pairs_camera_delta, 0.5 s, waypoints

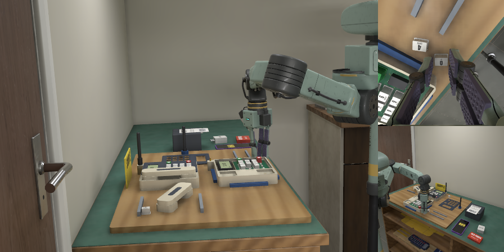R 231 90 1596, 5 98 18, 84 -14 53, 24. Base. Camera 436, -5 -98 -18

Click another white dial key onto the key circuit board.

position x=+0 y=+3 z=+1 rotation rx=+0.4 ry=-0.5 rz=+0.2 grip=-7
